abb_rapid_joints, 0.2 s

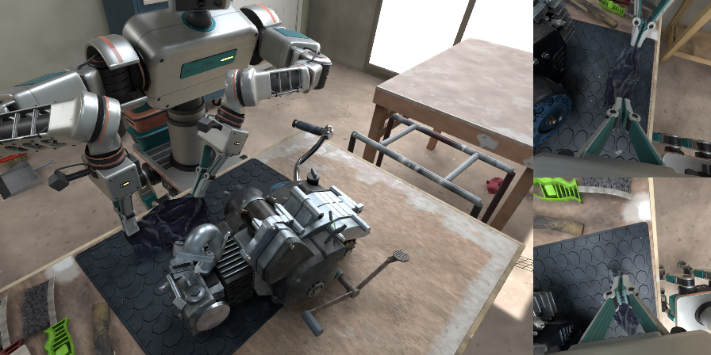R joints 114 75 -72 110 -134 136 73, 533 -471 87, 0 0 -100, -100 -4 0, 2. L joints 113 -14 -77 71 -115 82 -28, 539 -295 89, -1 -54 -84, -100 -2 3, 2. Torso joints 129. Camera 1092 -624 654, -54 55 -64, 69 72 3
T_ROB_R: MoveAbsJ [114.0,75.3,-72.2,110.0,-134.4,135.7,72.7], vmax, fine, tool0;
T_ROB_R: g_MoveTo 2.1;
T_ROB_L: MoveAbsJ [113.1,-13.9,-77.1,71.1,-114.6,82.3,-27.9], vmax, fine, tool0;
T_ROB_L: g_MoveTo 1.5;
Set_torso [129.3];

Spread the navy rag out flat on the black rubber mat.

T_ROB_R: MoveAbsJ [120.0,71.1,-74.6,103.9,-138.3,142.3,66.6], vmax, fine, tool0;
T_ROB_R: g_MoveTo 4.2;
T_ROB_L: MoveAbsJ [116.4,-13.7,-75.4,67.6,-111.8,84.9,-32.0], vmax, fine, tool0;
T_ROB_L: g_MoveTo 1.4;
